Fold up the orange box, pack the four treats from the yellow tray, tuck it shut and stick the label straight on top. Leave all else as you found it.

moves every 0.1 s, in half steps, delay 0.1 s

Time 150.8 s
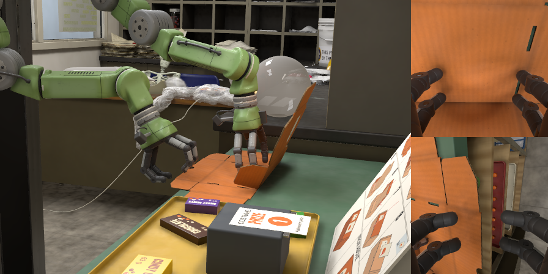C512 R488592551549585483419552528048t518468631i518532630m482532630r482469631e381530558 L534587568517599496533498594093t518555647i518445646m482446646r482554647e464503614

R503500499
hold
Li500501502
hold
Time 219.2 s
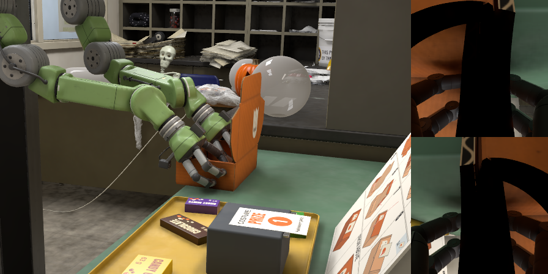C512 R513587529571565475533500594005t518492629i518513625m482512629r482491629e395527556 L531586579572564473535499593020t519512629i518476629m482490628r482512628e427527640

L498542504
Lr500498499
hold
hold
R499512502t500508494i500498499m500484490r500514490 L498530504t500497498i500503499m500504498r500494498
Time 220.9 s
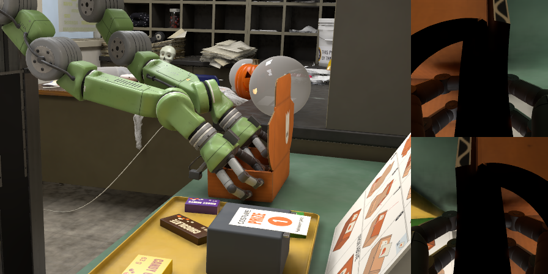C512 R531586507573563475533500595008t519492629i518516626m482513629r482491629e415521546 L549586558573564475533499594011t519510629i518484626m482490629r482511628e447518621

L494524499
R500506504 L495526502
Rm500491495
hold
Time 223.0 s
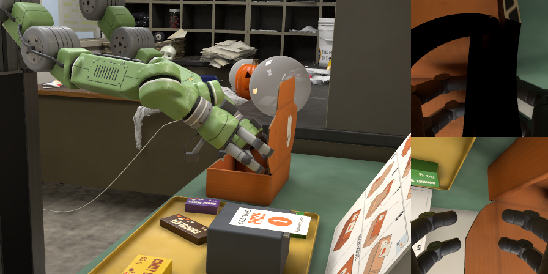C512 R532565499580557517480500598049t519468631i518533633m482531630r482469630e418516532 L549587557571566474534500594011t519511629i518484626m482490629r482511628e450516619

R478502554500504500500
R464500547500508500500
R469502549500514500500
R487504558500520500500
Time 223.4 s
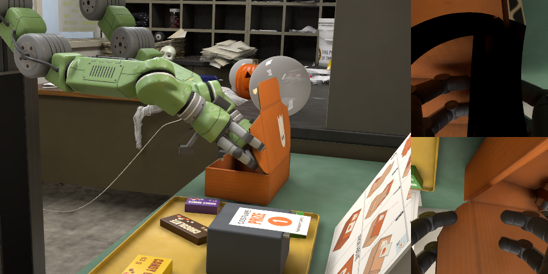C512 R527565510581558513485500599048t519468631i518532631m482531630r482464632e412520539 L549587556571566473535500594011t519511629i518484626m482489629r482511628e450516619

R508504557500526500500r500507499
R524506556500530500500r500511498
R537510552502524501500r500516498
R543514544501516503500r500523497
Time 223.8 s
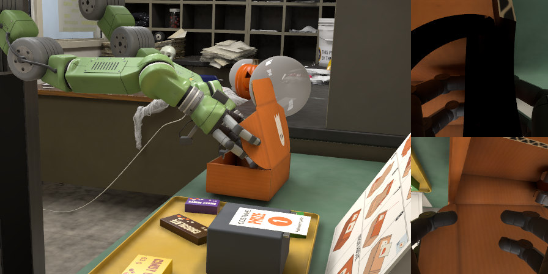C512 R529563520583556496505500600047t519469631i518532631m482531630r482451632e405522548 L549587557571565473535500594011t519510629i518484626m482491629r482512628e451515619

R543518535500510504500t499499500r500521500
R540520527500506504500t499499501i500496499m500497499
R537522520500502504500t499499501i500494498m500495499r500526498
R532518516t500497502i500496499m500497500r500526498
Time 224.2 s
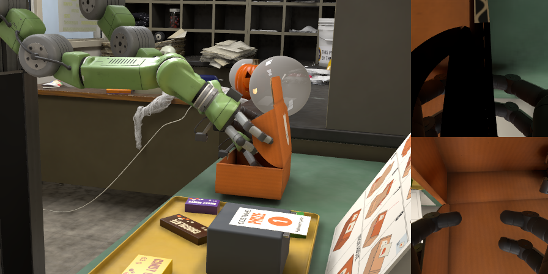C512 R537563523582556487516500599041t518474629i518530630m482530630r482443636e411520550 L549587557571566476532500595013t519513630i518484626m482494628r482516630e451515618

R522516513t500495502i500499500r500527497
Rt500493503i500502501m500501501r500527498
R506506505t500499500m500502501r500519495 Lm500506496r500486494
Rt500498499i500504501m500504501r500512494
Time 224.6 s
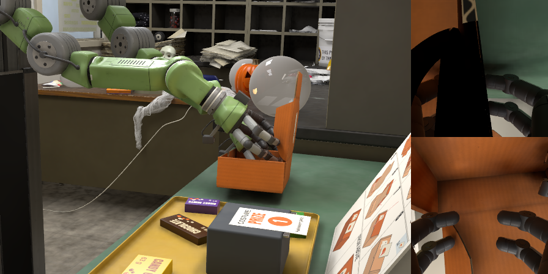C512 R540565525581557488515500599043t518470632i518528630m482528630r482462634e415519550 L549587557571566476532500595010t519510629i518484626m482493628r482516629e451515618

Rr500509494
Rm500502500r500506496
hold
Rr500502500
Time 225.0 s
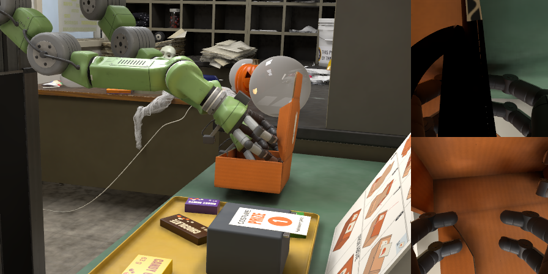C512 R540565525581557488514500599047t518468630i518531631m482531631r482471628e415519550 L549587557571566475533501594010t519510629i518484626m482492628r482515629e451515618

hold
Rr500500501
Rr500499502
R495502497
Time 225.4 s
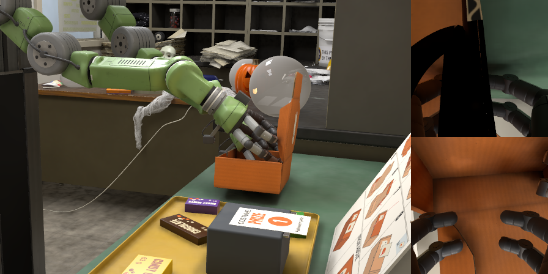C512 R540565525581557488514500599048t518468630i518532631m482531631r482471628e415519550 L549587557571566475533501594010t519510629i518484626m482492628r482515629e451515618

R462502495500494500500r500498502
R430500488500484500500
R417504464499474502500r500499501
R425502443500472500500
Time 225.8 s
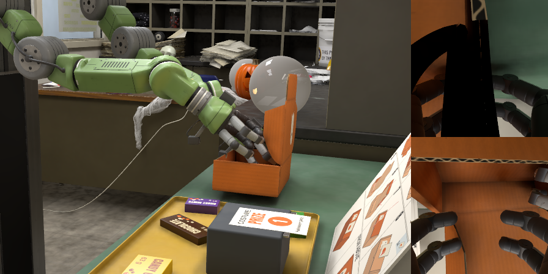C512 R530565523582557495507500600048t518468630i518532631m482532631r482469631e407522550 L549587556571566475533501594010t519510629i518484626m482491628r482513629e451515618

R445504449502490501500r500499500
R464508464502516505500
R476512477500536509500
R482512487500544509500
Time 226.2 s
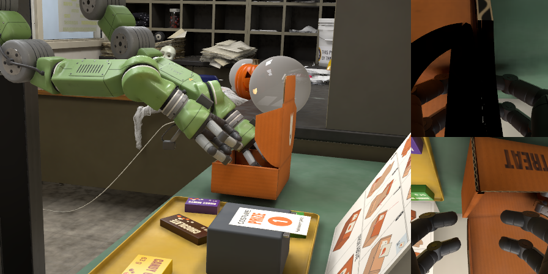C512 R519566513580559495507499600048t518468630i518532631m482531631r482468631e399523548 L549587556571566475533500594010t519510629i518484626m482491628r482513629e451515618

R490506493500530504500
hold
hold
hold
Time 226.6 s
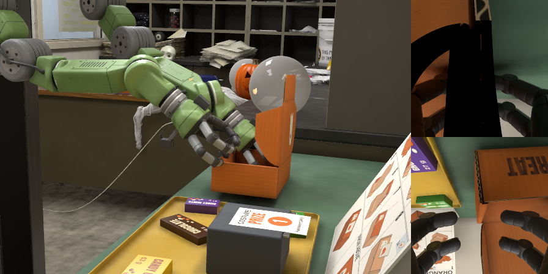C512 R516567511576562481524500597048t518468630i518532631m482531631r482468631e397523551 L549587556571566475533500594009t519509629i518484626m482491628r482513629e451515618

R533520492500504500500t500505500i500495500m500495500r500505500 L493518510t500498498m500505498r500494497
R564540483499506502500 L495516511t500499500m500501500r500499500
R567554482501506503500i500495500m500495500r500505500 L495514511t500501500i500499500m500499500r500501500
R552558485501504503500t500505500i500495500m500495500r500505500 L493512510t500502500i500498500m500498500r500502500
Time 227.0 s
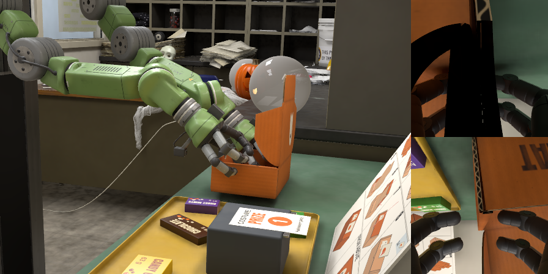C512 R525573508575562479527500596040t518472631i518528631m482528631r482472631e405522548 L549587556571566475533500594010t519510629i518484626m482490628r482513629e451515618

R526540493i500495500m500495500r500505500 L493510510t500503500i500497500m500498500r500503500
R507520499i500495500m500495500r500505500 L495506511t500503500i500496500m500497500r500503500
R499512502t500502500i500495500m500495500r500505500 L495496511t500511500i500490502m500489501r500509500
R499508502t500502500i500495500m500495500r500505500 L493484510t500516502i500484510m500484502r500513501
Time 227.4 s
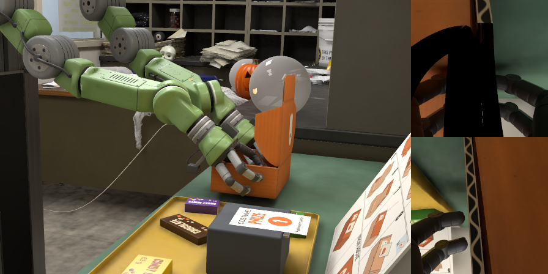C512 R531581507575563478528500596030t518476631i518522630m482522631r482478631e414521546 L549586556571566475533500594017t519513629i518480626m482487628r482516630e450516619

R499508502t500503500i500495500m500495500r500505500 L491468509497504492500t500516502i500487511m500483502r500514501
R499508502t500504500i500495500m500501500r500505500 L487456509496510494500i500490508
R497508501t500504500i500495500m500502500r500505500 L479448512498514495500i500497501
R497508501t500504500i500495500r500505500 L476444513498518495500i500501497
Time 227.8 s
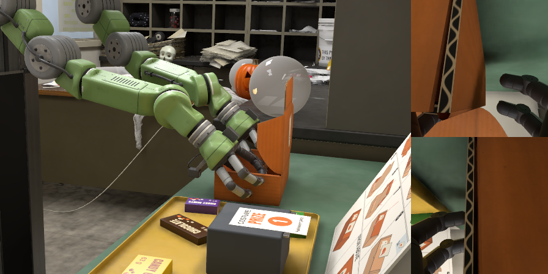C512 R531583507575563478528500596020t518480631i518517631m482519631r482484631e414521545 L546579558572563471537500593050t519531631i518464637m482470630r482530630e445519624

R499510502t500504500i500501500r500505500 L485450517497522496500t500500499i500503495
R499514502t500504500r500505500 L496462522497524496500i500503495m500499500
R497516501t500504500r500505500 L506472525497526496500
R498516499t500504500r500505500 L513476529497528496500
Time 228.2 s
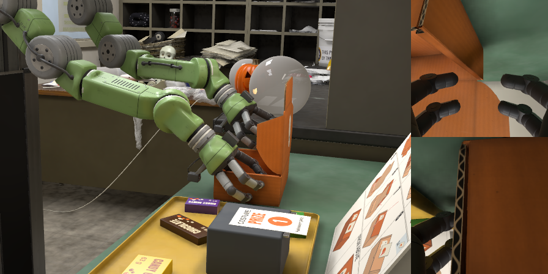C512 R531586507575563478528500596015t518485631i518516631m482520631r482489631e416521545 L543570562567561458552500585047t519531631i518468632m482469630r482531630e439521632

R497522501t500504500r500501500 L518480531495530496500
R496526503t500504500r500499500 L522488528496530494500
R496526503t500503500 L516494517497520496500
Rt500503500
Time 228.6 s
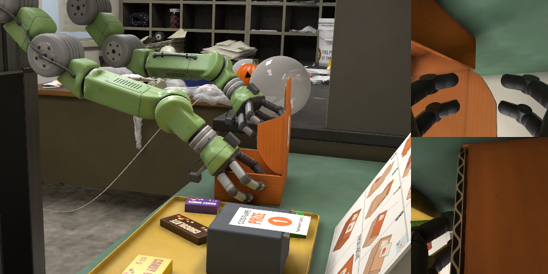C512 R531586507573564478528500596011t518490631i518517631m482520631r482491631e417520544 L547565568559557443569500572047t519531631i518468631m482468630r482531630e441521636

Rt500500499i500497499m500497499r500503499
Rt500502497i500493497m500493497r500508496
Rt500504496i500489495m500489495r500511494
Rt500506496i500489494m500490495r500510493
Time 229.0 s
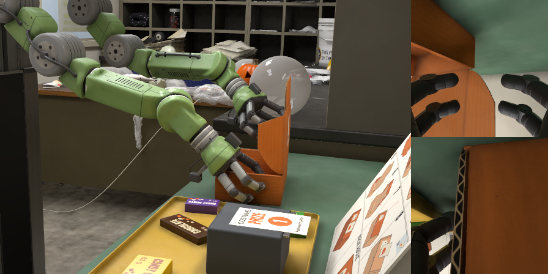C512 R532587506572565478528500596007t518492629i518514630m482517629r482494630e418519544 L547566568558557442570500571047t519531631i518468631m482468630r482531630e442521637

Rt500505497r500509494 L504500497
L523496485
L537492469
L514494458501498498500
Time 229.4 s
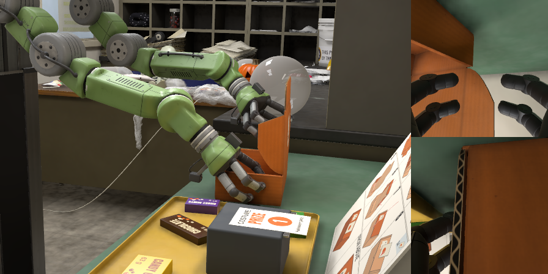C512 R532587507572566478528500596005t518492629i518514630m482516629r482494629e418519544 L551565566558557442570501571047t519531631i518468631m482468630r482531630e444520636

L477500455
L451502469502496501500
L444500479500492500500
L448502470500484500500
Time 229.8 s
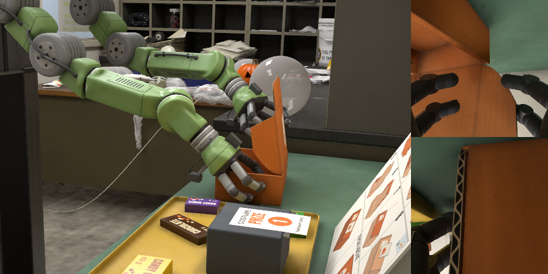C512 R532587507572566479528500596005t518493629i518514630m482516629r482494629e418519544 L545565559560557444568500573047t519531631i518468631m482468630r482534631e444520633

L458504455500478500500
L475504446500474500500r500494499
L490504439500472500500r500489498
L503506439502476501500r500482497
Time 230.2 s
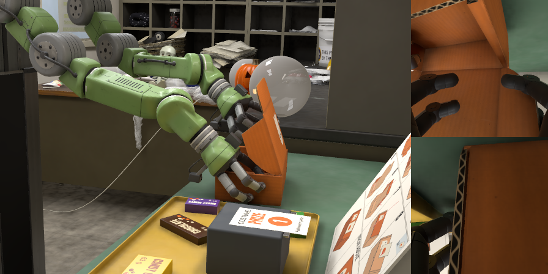C512 R532587506573566480527500596005t518492629i518513630m482514629r482493630e418519544 L539564551569557455554500584047t519531630i518468631m482468630r482547632e438520630

L512506444501482503500t499501502i500501500m500501500r500481500
L517508452501488503500t499500501i500504499m500504499r500478499
R497522512 L519510461503494504500i500505499m500505499
L520508468501498503500i500503499m500503499r500476497
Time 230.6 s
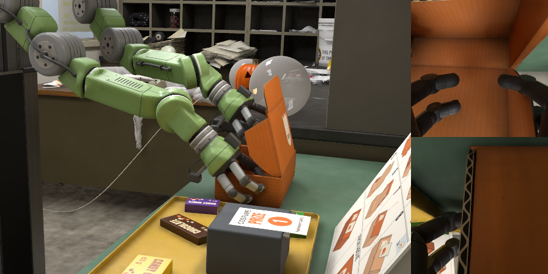C512 R531587505572565477530500595005t518490630i518511629m482510627r482489631e418519544 L542564542575556466541500591041t519527630i518470630m482470630r482553635e443516619

L520504477t500503501i500499500m500500501r500482498
L514498489t500503501i500496501m500496501r500490496
Lr500493497
Lt500501499r500495496
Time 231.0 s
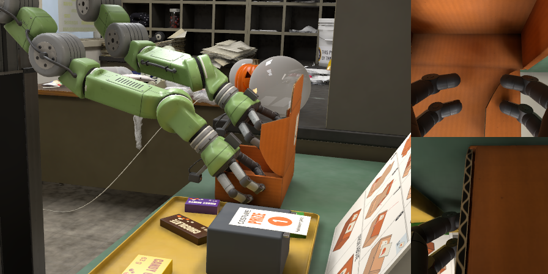C512 R531587505572565478530500595005t518491630i518512629m482511627r482490630e418519544 L545565538575557466541500591046t518531632i518470631m482470630r482532631e447513614

Li500499500r500497498
hold
hold
Lr500500501
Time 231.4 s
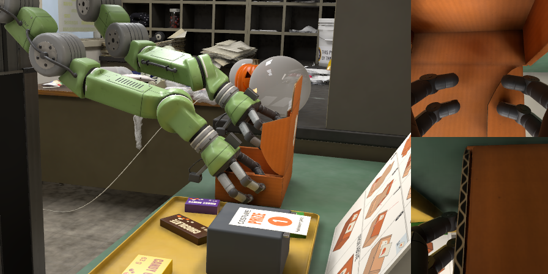C512 R531587506572565478529500596005t518491630i518512629m482512627r482491630e418519544 L546565538575557466541500591047t518532631i518468631m482469630r482529629e447513614

hold
Lr500501502
hold
Lr500501502
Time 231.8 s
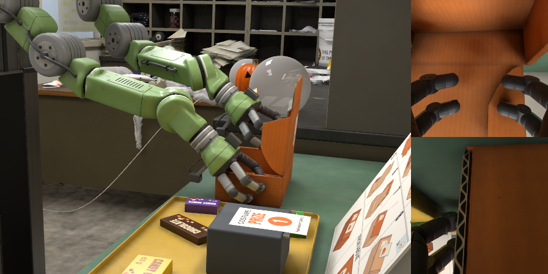C512 R531587506572565478529500596005t518491630i518512629m482512627r482491630e418519544 L546565538575557466541500591047t518532630i518468631m482469630r482530630e447513614

L496502503r500501501
L472502522502508501500r500502501
L448504548502516501500
L450506575500524500500
